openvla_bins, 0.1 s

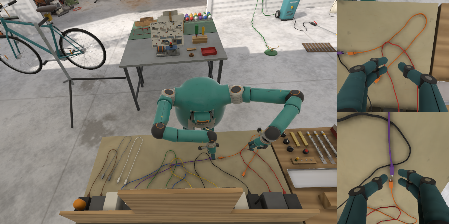R 293 288 1218, 20 61 77, -13 -76 64, 22, tips 0 -20 145, 12 19 146, -12 19 147. L 548 227 1135, 5 49 87, 100 -2 -5, 22, tips 0 20 145, 12 -19 146, -12 -19 146. Base. Camera 2038, -10 -67 -74

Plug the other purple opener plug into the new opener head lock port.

131 130 131 128 128 128 44 128 128 128 128 128 128 128 128 128 128 128 128 128 128 128 45 128 128 128 128 128 128 128 128 128 128 128 128
